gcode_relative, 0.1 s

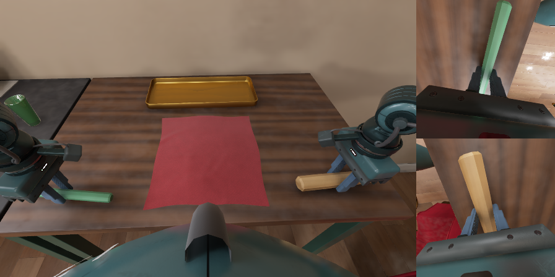R 347 -304 26, -1 0 -100, 99 12 -1, 31. L 314 326 24, 0 2 -100, -100 9 1, 19. Base. Head 0 48. Camera 108 0 435, 67 0 -74, 0 -100 0

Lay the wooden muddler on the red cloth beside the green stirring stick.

T1 G91 G1 X0.1 Y-0.1 Z8.8 A0.0 B0.0 C0.0 S0.0
T2 G91 G1 X0.0 Y-0.5 Z8.5 A0.0 B0.0 C0.0 S1.0
